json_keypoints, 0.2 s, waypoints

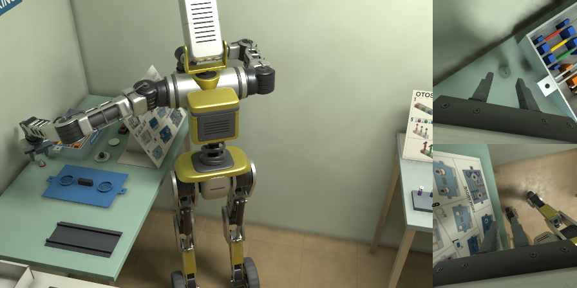R 301 40 1021, 0 0 -100, -40 -92 0, 26. L 226 687 883, 33 11 -94, 32 -95 0, 45. Base. Camera -1438 293 2105, 78 -17 -61, -23 -97 -1
{"right": {"points": [300.7, 39.9, 1141.3, 309.8, 60.9, 1021.3, 291.4, 19.0, 1021.3]}, "left": {"points": [186.9, 674.4, 995.2, 236.6, 656.3, 882.6, 215.9, 718.4, 882.5]}, "base": [0.0, 0.0, 0.000]}

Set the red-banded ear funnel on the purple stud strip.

{"right": {"points": [300.6, 40.1, 1141.3, 309.7, 60.4, 1021.2, 291.3, 19.4, 1021.3]}, "left": {"points": [188.7, 673.6, 991.1, 237.6, 655.5, 878.2, 217.7, 717.9, 878.6]}, "base": [-0.1, 0.0, 0.000]}
